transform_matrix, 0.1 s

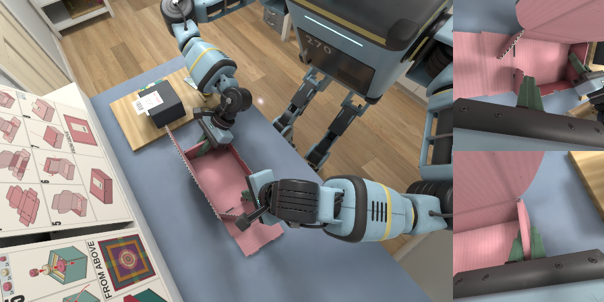R 577 -107 24, 68 -14 -72, -21 -98 -1, 9. L 583 112 90, 6 -51 -86, -36 -81 46, 0. Camera 724 239 687, -28 -38 -88, -73 68 -6
right matrix: 0.698 -0.210 0.685 0.577 -0.159 -0.978 -0.137 -0.107 0.698 -0.013 -0.716 0.024; gripper: 0.009
left matrix: 0.930 -0.362 0.061 0.583 -0.281 -0.810 -0.514 0.112 0.236 0.461 -0.856 0.090; gripper: 0.000

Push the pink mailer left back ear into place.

right matrix: 0.693 -0.211 0.690 0.576 -0.154 -0.978 -0.143 -0.110 0.704 -0.007 -0.710 0.016; gripper: 0.000
left matrix: 0.871 -0.460 0.174 0.617 -0.297 -0.774 -0.560 0.147 0.392 0.436 -0.810 0.086
